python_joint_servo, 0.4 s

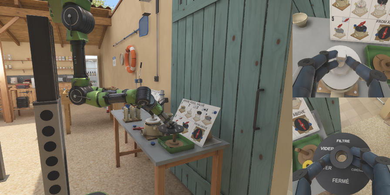R joints 37 -8 105 52 -77 53, 509 -403 1036, 63 -22 -75, -32 -95 0, 36, tips 0 -27 145, 12 27 146, -12 26 146. L joints -27 -2 88 33 -31 77, 582 -5 1000, 79 3 -62, 2 -100 -3, 12, tips 0 16 144, 12 -14 146, -12 -12 146. Torso joints 836. Base. Camera 47 -1151 1329, 39 91 -17, 92 -40 -1
right.servo_j([0.647, -0.139, 1.826, 0.904, -1.351, 0.927])
right.gripper.move(0.036)
right.move_thumb(0.000, -0.027, 0.145)
right.move_index(0.012, 0.027, 0.146)
right.move_middle(-0.012, 0.026, 0.146)
left.servo_j([-0.463, -0.041, 1.542, 0.573, -0.537, 1.350])
left.gripper.move(0.012)
left.move_thumb(0.000, 0.016, 0.144)
left.move_index(0.012, -0.014, 0.146)
left.move_middle(-0.012, -0.012, 0.146)
torso.move(0.836)
base.move(0.000, 0.000, 0.000)

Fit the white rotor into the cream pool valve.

right.servo_j([0.647, -0.140, 1.828, 0.904, -1.352, 0.927])
right.gripper.move(0.021)
right.move_thumb(0.000, -0.011, 0.141)
right.move_index(0.012, 0.013, 0.142)
right.move_middle(-0.012, 0.013, 0.143)
left.servo_j([-0.465, -0.039, 1.472, 0.642, -0.473, 1.266])
left.gripper.move(0.000)
left.move_thumb(0.000, 0.002, 0.139)
left.move_index(0.012, -0.002, 0.141)
left.move_middle(-0.012, 0.000, 0.141)
